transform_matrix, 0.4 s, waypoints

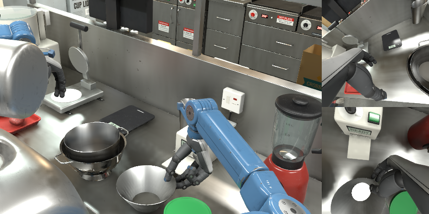R 673 73 75, -58 33 -74, 64 -37 -67, 20, tips 22 47 176, 33 88 177, 8 87 177, -14 57 93, -30 56 84. L 571 613 234, -16 -6 -99, -91 -38 17, 115, tips 21 2 177, 34 -135 178, 9 -134 178, -14 -57 93, -30 -55 85. Camera -124 -545 906, 67 57 -48, 66 -75 2
right matrix: 0.499 0.641 -0.584 0.673 0.867 -0.370 0.334 0.073 -0.002 -0.673 -0.740 0.075; gripper: 0.020; thumb: 0.022 0.047 0.176; index: 0.033 0.088 0.177; middle: 0.008 0.087 0.177; ring: -0.014 0.057 0.093; little: -0.030 0.056 0.084
left matrix: 0.384 -0.910 -0.160 0.571 -0.923 -0.379 -0.061 0.613 -0.005 0.171 -0.985 0.234; gripper: 0.115; thumb: 0.021 0.002 0.177; index: 0.034 -0.135 0.178; middle: 0.009 -0.134 0.178; ring: -0.014 -0.057 0.093; little: -0.030 -0.055 0.085

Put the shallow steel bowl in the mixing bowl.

right matrix: 0.499 0.641 -0.583 0.672 0.866 -0.370 0.335 0.072 -0.001 -0.672 -0.740 0.075; gripper: 0.022; thumb: 0.022 0.044 0.177; index: 0.034 0.088 0.178; middle: 0.010 0.087 0.178; ring: -0.014 0.058 0.094; little: -0.030 0.056 0.085
left matrix: 0.384 -0.910 -0.160 0.570 -0.924 -0.379 -0.060 0.613 -0.006 0.171 -0.985 0.234; index: 0.034 -0.136 0.178; middle: 0.009 -0.135 0.178; ring: -0.014 -0.056 0.093
